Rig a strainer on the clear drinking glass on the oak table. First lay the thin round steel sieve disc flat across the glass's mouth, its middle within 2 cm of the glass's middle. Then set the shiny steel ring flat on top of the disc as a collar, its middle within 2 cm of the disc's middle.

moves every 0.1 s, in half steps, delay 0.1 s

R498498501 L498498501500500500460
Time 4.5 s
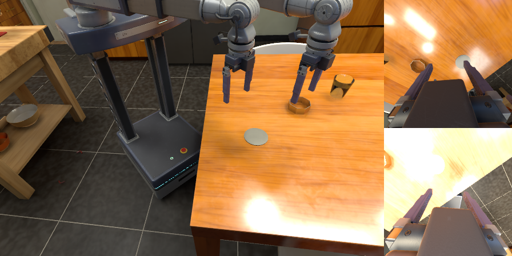C545 R525612394500600500420500441080e505550409 L575612389500600500420500440080e560550409

R491498496500502500500 L494498501499498498460
R480498486500504500500 L489498502497496495460
R457498470500508500500 L476496503495492487460
R434498456500514500500 L463494504490488480500
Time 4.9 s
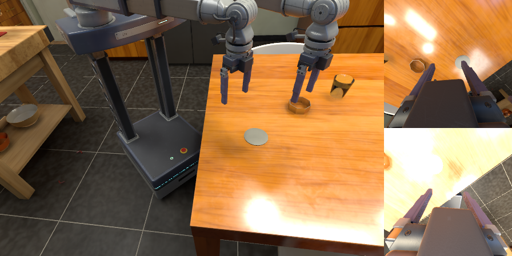C545 R522612391500600500418500443080e502550407 L574612389504600498422502438058e556550410

R414498446500518500500 L454490504485486474500
R405498442500520500500 L450486506482486474500
R399498444500520500500 L449482507479484473500
R398498449500520500500 L449478507477486474500
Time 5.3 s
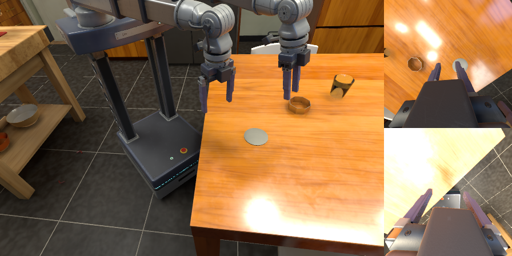C545 R506612382500600500412500453080e490550400 L565611390519598490428507431036e542550416

R398498454498520501500 L447476508477488477500
R397498456498522501500 L448472510475488478500
R393498461498522501500 L448468510473490479500
R391498465500522500500 L448466510473492481500
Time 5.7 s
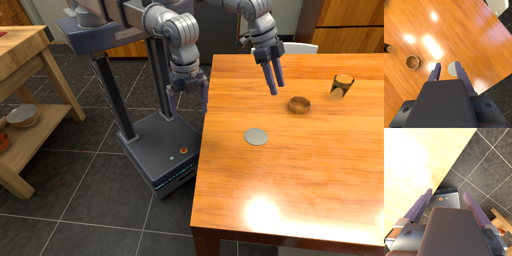C545 R485612372500600500406500466080e472550393 L555606392536590477436506424036e523550427

R391498469500522500500 L455470510477494486500
R391498474500522500500 L467478508483496491500
R390498479498522501500 L481486504490498494500
R388498483499522503500
